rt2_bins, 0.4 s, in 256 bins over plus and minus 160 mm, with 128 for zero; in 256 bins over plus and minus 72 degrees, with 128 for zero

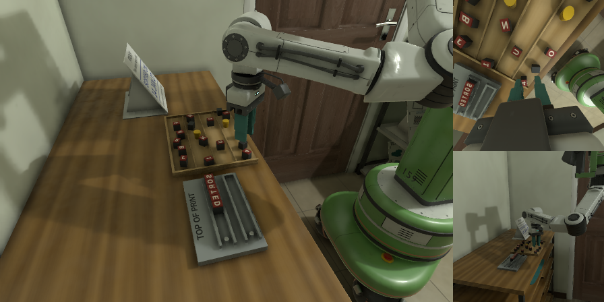R 720 105 71, 0 0 -100, -66 -75 0, 26. Base. Camera 863 634 412, -15 -79 -59, -98 18 0

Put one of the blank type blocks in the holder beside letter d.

0 123 116 122 128 128 108 184 128 128 128
